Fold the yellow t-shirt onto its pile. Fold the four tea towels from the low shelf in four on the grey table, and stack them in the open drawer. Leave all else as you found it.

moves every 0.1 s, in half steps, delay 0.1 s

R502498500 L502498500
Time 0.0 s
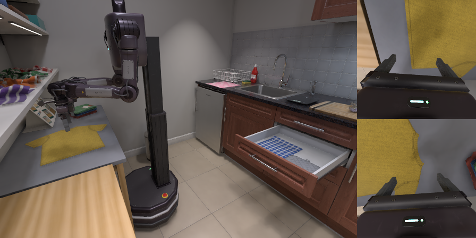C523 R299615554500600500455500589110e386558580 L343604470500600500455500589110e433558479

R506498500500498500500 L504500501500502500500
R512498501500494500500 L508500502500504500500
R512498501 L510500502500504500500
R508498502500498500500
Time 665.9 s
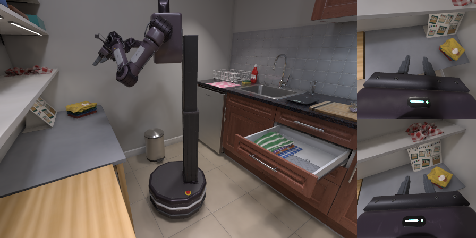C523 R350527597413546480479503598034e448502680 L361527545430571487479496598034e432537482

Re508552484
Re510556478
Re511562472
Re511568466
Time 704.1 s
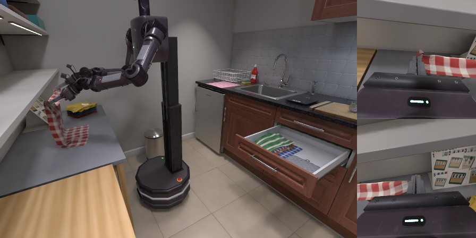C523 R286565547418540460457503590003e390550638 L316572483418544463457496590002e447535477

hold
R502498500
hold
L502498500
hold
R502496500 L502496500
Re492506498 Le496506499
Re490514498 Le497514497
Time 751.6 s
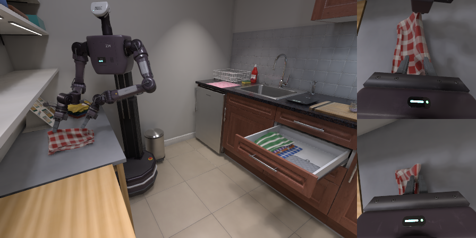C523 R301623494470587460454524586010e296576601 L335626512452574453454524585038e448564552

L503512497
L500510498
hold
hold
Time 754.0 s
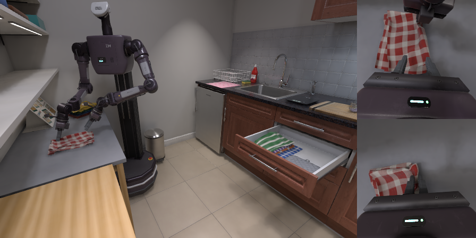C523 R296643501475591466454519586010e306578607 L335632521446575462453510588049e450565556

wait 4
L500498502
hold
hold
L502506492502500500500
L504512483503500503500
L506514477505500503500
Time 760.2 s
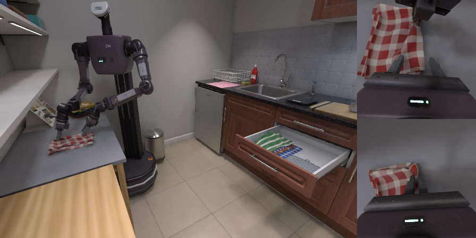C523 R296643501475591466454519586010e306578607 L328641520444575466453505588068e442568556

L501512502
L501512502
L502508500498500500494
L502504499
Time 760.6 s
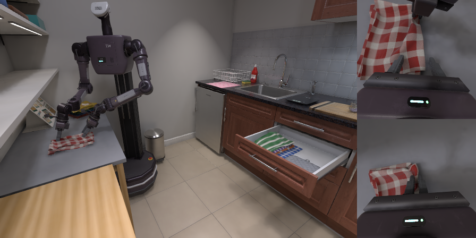C523 R296643501475591466454519586010e306578607 L328643520444575466453505588068e441569557

L503502497500500500489
L505502495
L505500495498500500494
L505500495
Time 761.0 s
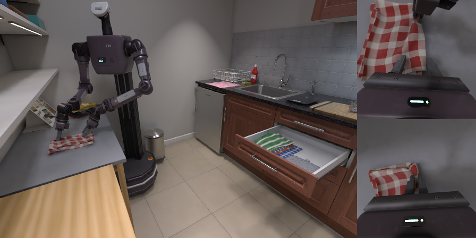C523 R296643501475591466454519586010e306578607 L328644520444575465453505588057e441568556

L503502497499500498494
L505502495
L505500497498500500495
L505500495
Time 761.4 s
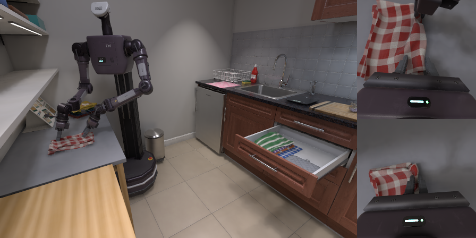C523 R296643501475591466454519586010e306578607 L329644519444575464453507588045e441568556

L503502497499500498494
L503502495497500497500
L502500499496500499494
L505500495
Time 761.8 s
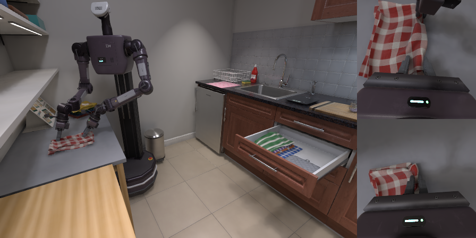C523 R296643501475591466454519586010e306578607 L329644517445575463453509588034e441568556

L503500497499500498495
L503500495497500497500
L503502497495500497494
L505500497493500496500
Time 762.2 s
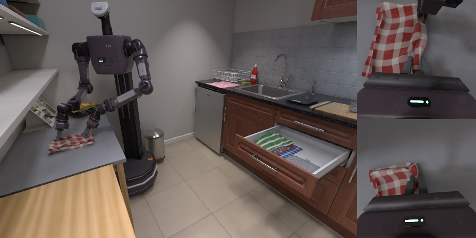C523 R296643501475591466454519586010e306578607 L330644516446575461453512588023e441568555

L504500499493500496494
L503502497493500496500
L503502497495500497494
L506502493
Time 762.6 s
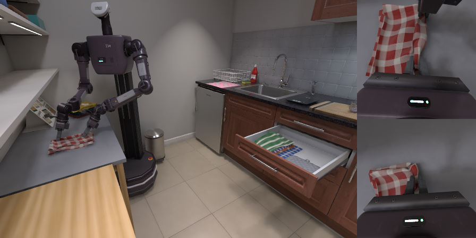C523 R296643501475591466454519586010e306578607 L330644516448574458454517587014e441568555

L506502493498498500495
L506502493500498500495
L505502495
hold
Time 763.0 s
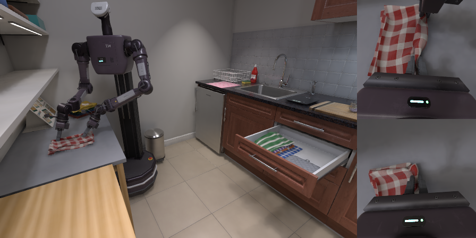C523 R296643501475591466454519586010e306578607 L331644515448574457454519587008e441568555

hold
hold
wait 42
R500490498 L505494495
R503478497 L505484495
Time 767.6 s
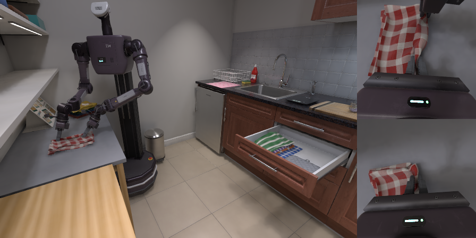C523 R296643501475591466454519586010e306578607 L331644514448574457454518587008e441568555

R505468495500500502500 L503474497
R505462495 L503468497498500500500e509490488
R508458492496500501500 L503464497
R511460490495502503500 L507464496496500499500
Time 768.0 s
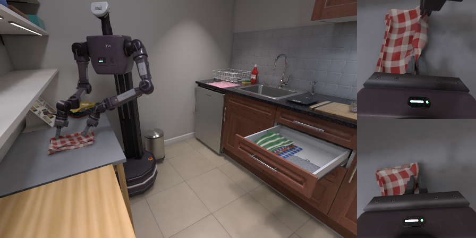C523 R296637499474590466453519586010e303578606 L332639513449574456454519586008e443566553

R511460490495502503500 L509466496
R513460491494500500500e476494488 L511466497496500499500
R517462492496500501500e477494486 L516468494497500497500
R519464490495500503500 L514468493497500497500
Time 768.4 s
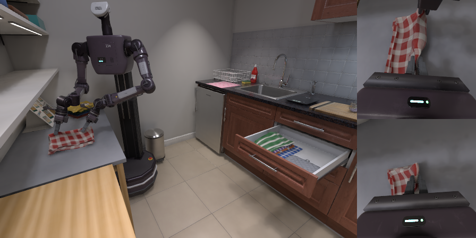C523 R299629497473589463454522586010e298577605 L334631512450573454454522586008e446564552

R517472492496502501500 L514476495
R512480495 L509484498498500500500
L506492501
R502496500
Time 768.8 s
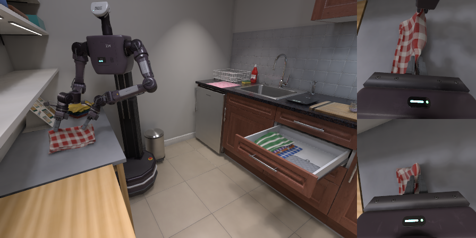C523 R302622495472587461454524586010e295576601 L336626510451573453454524586008e449563552

hold
hold
R508494500498500500500 L510492502498502500500
R518486501496502499500 L520484501499504498500
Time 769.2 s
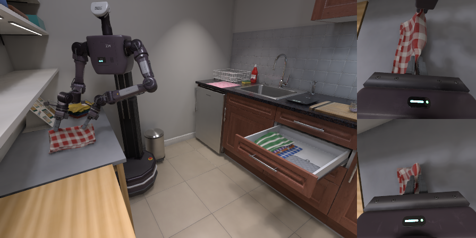C523 R302622495472587460454524586010e295576601 L337626511451573453454524586008e450563552

R529476501497504497500 L531476500497504495500
R537468499497506495500 L539470500498506493500
R539466500495506495500 L541466500496506493500
R539466502495506495500 L542466496496506493500
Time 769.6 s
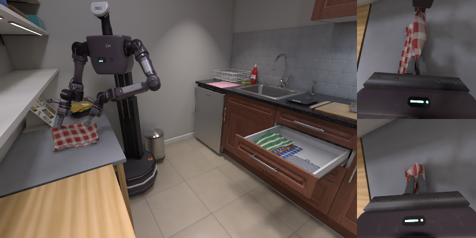C523 R309617494473587459458528586010e292575598 L344620510452574453459528587008e456560552

R536466503498506493500 L540466496496506493500e534474494
R536466503498508493500 L539466493496506493500
R538466505496508491500 L539466493496508491500
R535466507497510487500 L539466493497512489500
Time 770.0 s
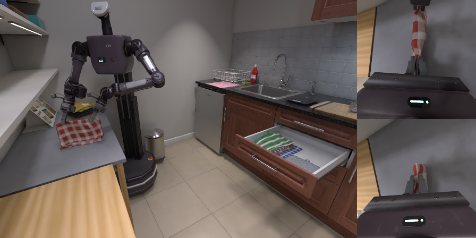C523 R317609495475587458464532588010e288572591 L353613509454575453465533588008e464554551

R537464509498510485500 L537466491497512487500
R535462509496510484500 L538466489497512487500
R532464510496512484500 L536468488497510487500
R529468509498510485500 L532470489497510489500
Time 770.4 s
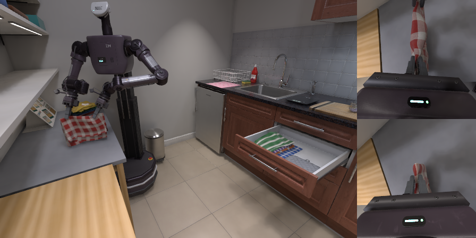C523 R325602496482588457475538589010e287570586 L362605507457579455477538589008e470549551

R521474507499508489500 L523478491498508491500
R515482506500506492500 L516486494500504494500
L507492498499502496500
R501498504
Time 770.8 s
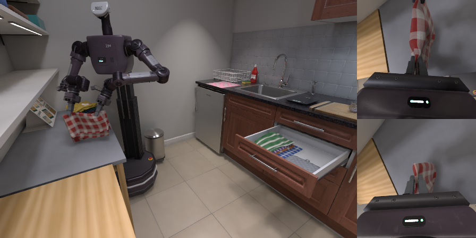C523 R330597497486589457484540590010e286569583 L367601504460581456483541590008e472546550

hold
hold
R500498502
hold
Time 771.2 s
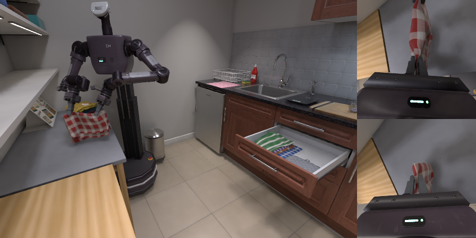C523 R330597498486590458483540590010e286569583 L366601504460581456484541590008e471546549

hold
hold
hold
hold
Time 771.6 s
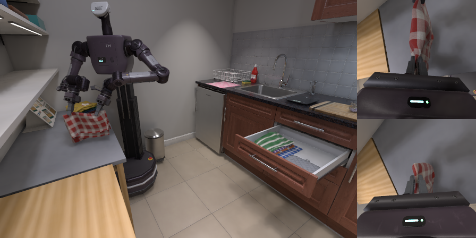C523 R330597498486590458483540590010e286569583 L366601504460581456484541590008e471546549

hold
L500500502
hold
hold
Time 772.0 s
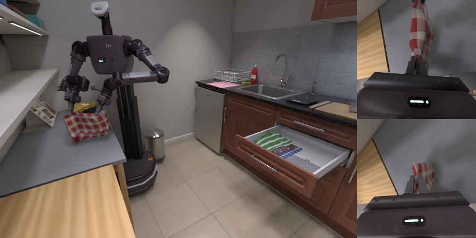C523 R330597498486589458483540590010e286569583 L366601504460581456484541590008e471546549

hold
hold
hold
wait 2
B501502502
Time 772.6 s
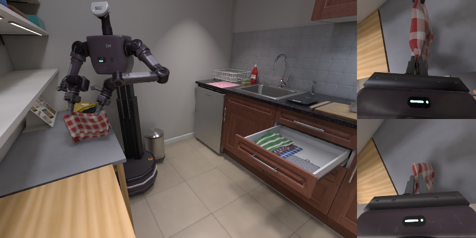C523 R330597498486589458483540590010e286569583 L366601504460581456484541590008e471546549

B505508509
B511517521
B518527533
B523537544
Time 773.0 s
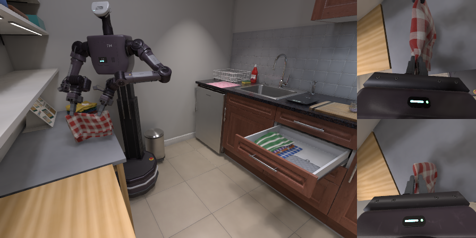C523 R338597493489589457480541589010e291569578 L375601501463581454480541589008e476546550

B527544553
B530549559
B531553562
R499496506498500500500 B531554564
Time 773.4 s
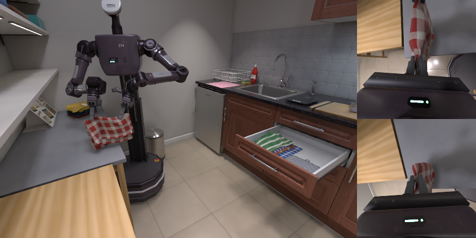C523 R380597473496590456465540584010e315569551 L415601488470581449465541584008e503546553

B531553563
B530550560
B527545555
B523538547
